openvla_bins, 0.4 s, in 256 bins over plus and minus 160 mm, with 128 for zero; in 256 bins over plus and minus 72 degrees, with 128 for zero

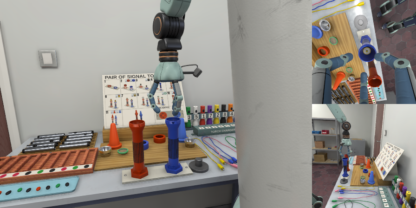R 42 16 606, 2 98 19, -56 17 -81, 56, tips 0 -37 146, 31 18 146, -31 18 146. Base. Camera 351, -3 -98 -19

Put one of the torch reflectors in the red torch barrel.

74 142 170 128 139 130 107 128 128 128 128 128 128 128 128 128 128 128 128
